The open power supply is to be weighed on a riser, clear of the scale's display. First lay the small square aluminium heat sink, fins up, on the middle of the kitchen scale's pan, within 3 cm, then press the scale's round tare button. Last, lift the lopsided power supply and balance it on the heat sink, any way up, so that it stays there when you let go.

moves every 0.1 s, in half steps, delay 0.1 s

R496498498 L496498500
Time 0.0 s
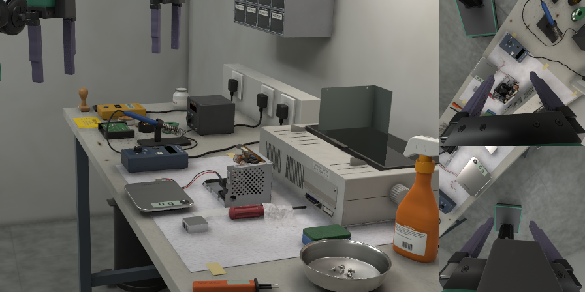C516 R428557549500600500459500409080e376510500 L472556636500600500541500591080e411507679

L498498500
L500502504498498498500
R498500500 L507506514494496496500
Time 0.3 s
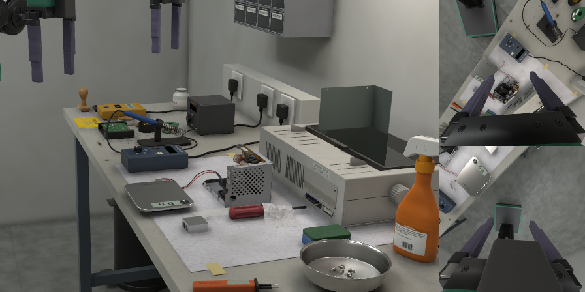C516 R428557549500600500459500409080e376510500 L472556636500600500541500591080e411507679

L512512523492494495500e493516515
L516520529488492495500e489520519
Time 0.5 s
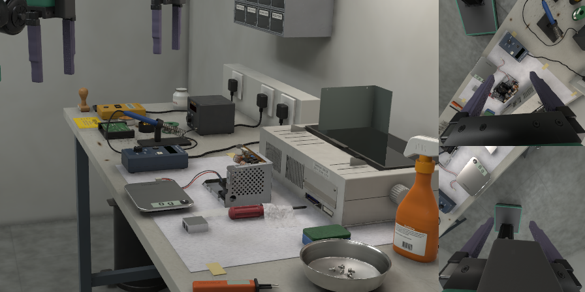C516 R428557548500600500459500409080e376510500 L472557638501600498540502592080e411509680

L522528530483490493500e490532523
L526538528481490493500e490544525
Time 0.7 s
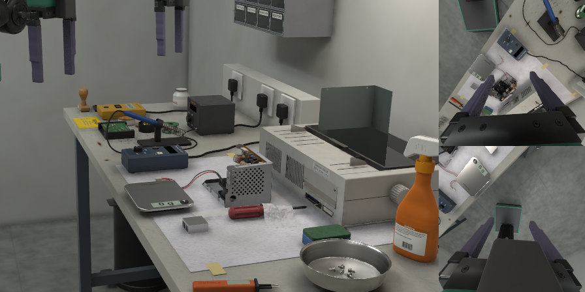C516 R428557549500600500459500409080e376510500 L475559641503600493537505593080e409511683

L528548520479492492500e496554522
R498498498 L529558508477496492500
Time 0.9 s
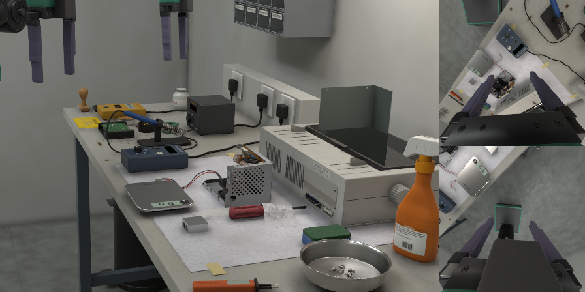C516 R428557549500600500459500409080e376510500 L478563644506599486534511593080e408516685

L529566490477500492500e505570514
L532572468477504492500e514574505
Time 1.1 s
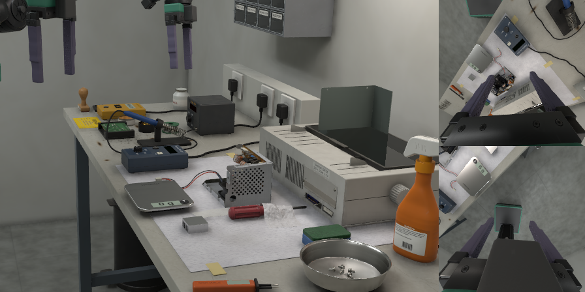C516 R428557549500600500459500409080e376510500 L481570645509597477532519593080e408523688

L532574439479510490500e524578496
L530570414481516487500e535580481
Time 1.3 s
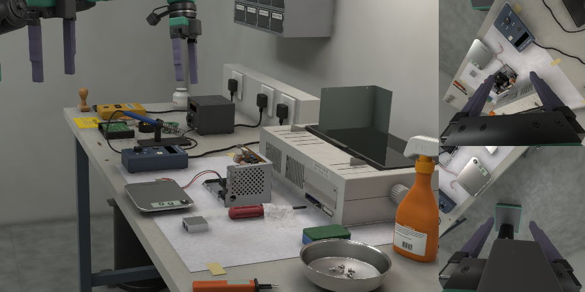C516 R428557549500600500459500409080e376510500 L485578642511594469534526590080e409531688

L528560388481524485500e542568469
L526546366485530481500e549550458
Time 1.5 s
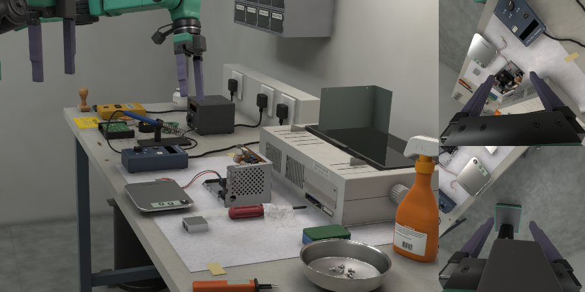C516 R428557549500600500459500409080e376510500 L489588631513590459543532584080e415543685

L519532354488532479500e552538450
L509518349492534477500e552530444
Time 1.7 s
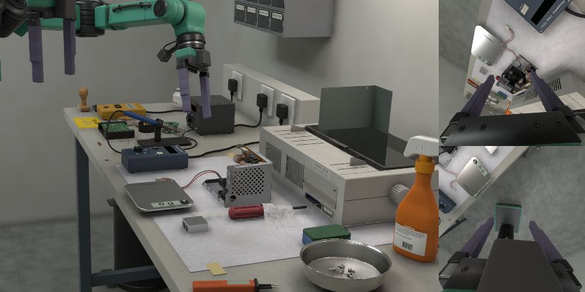C516 R428557549500600500459500409080e376510500 L492593616513587453555533577080e421547679

L501506350496538474500e552514440
L495496356500538472500e550500438
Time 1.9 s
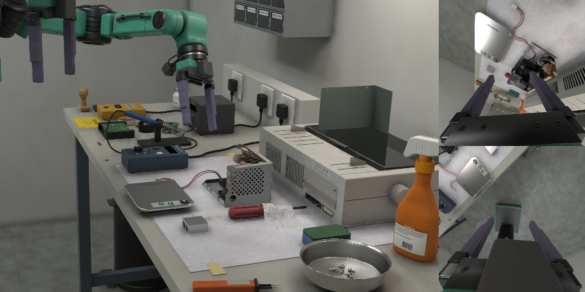C516 R428557549500600500459500409080e376510500 L493594604514586450564531570080e424549676

L490488370502536472500e542496441
L488484387502532472500e536490445
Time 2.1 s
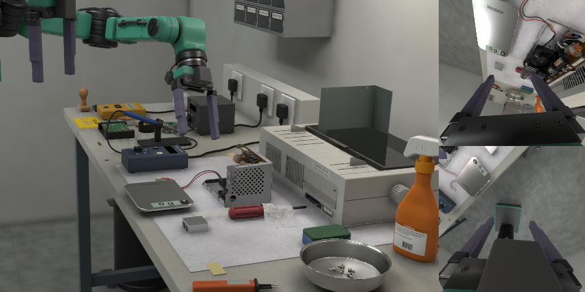C516 R428557549500600500459500409080e376510500 L493594588515584448576524560080e429549669

L487482405502528474500e529482454
L486484425504524478500e523484458
